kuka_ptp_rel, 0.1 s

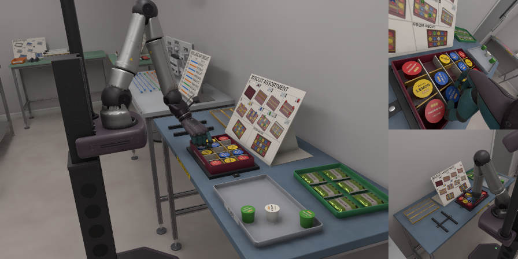R joints -26 30 -23 143 66 -24 3, 367 -74 886, 9 3 -100, 46 -89 2, 22, tips 17 21 107, 17 71 108, 6 45 64, -10 42 57, -22 41 53. Torso joints 710. Base. Camera -22 -1389 1460, 25 91 -34, 95 -29 -7

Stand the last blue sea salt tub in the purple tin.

GRIP(6.7)
